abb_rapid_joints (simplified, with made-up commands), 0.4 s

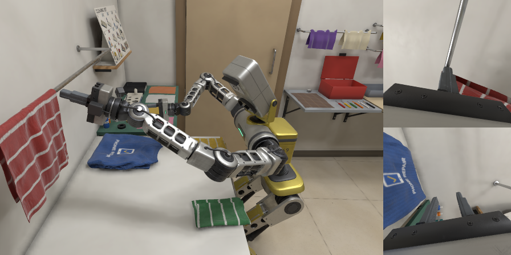R joints 124 53 -124 124 9 -62 15, 565 -205 987, 100 2 -5, 5 1 100, 44. L joints 111 33 -79 52 29 -19 -35, 732 279 1270, 95 -6 32, 32 -2 -95, 0. Torso joints 215. Base. Camera 444 964 1526, -9 -87 -48, -100 9 2
T_ROB_R: MoveAbsJ [124.3,53.4,-123.7,124.4,8.7,-62.1,15.1], v10, fine, tool0;
T_ROB_R: g_MoveTo 44.0;
T_ROB_L: MoveAbsJ [111.3,32.6,-79.1,52.2,29.0,-19.2,-35.0], v10, fine, tool0;
T_ROB_L: g_MoveTo 0.0;
Set_torso [215.3];
Set_base [0.0,0.0,0.0];

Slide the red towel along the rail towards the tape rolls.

T_ROB_L: MoveAbsJ [113.7,34.3,-84.3,48.6,38.3,-14.3,-40.4], v100, fine, tool0;
